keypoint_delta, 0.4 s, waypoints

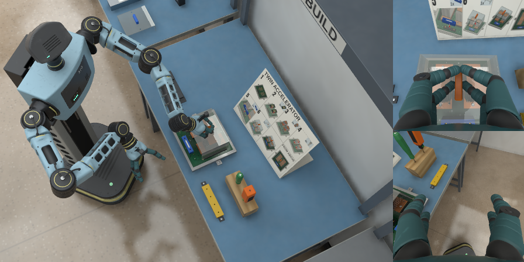R -210 1837 654, 52 71 -48, -68 0 -73, 112, tips 19 -66 131, 19 66 131, -19 66 131, -19 -66 132. L 43 1922 881, 59 76 26, 42 -1 -91, 0, tips 19 10 125, 19 -4 122, -19 -12 129, -19 13 129. Base. Camera 2907, -1 91 41, 100 1 0

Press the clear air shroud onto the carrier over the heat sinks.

R500500500500500498499500499t500501500i500500500m500500500r500500500 L500501500518499460481500540t500520506i500475509m500481502r500518502 B500500500
